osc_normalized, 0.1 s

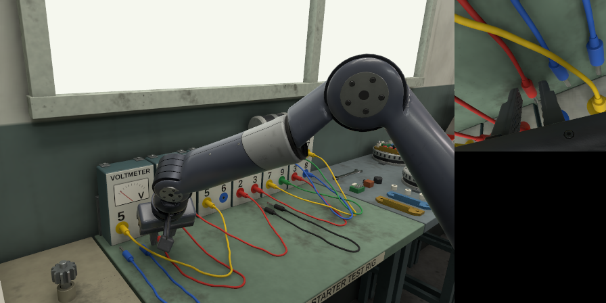R 591 370 21, 55 -3 -83, 6 100 1, 24. Base. Camera -78 557 423, 85 -44 -28, -45 -89 3

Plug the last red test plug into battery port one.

[0.007, 0.000, -0.006, 0.000, 0.000, 0.000, 0.56, 0.000, 0.000, 0.000]
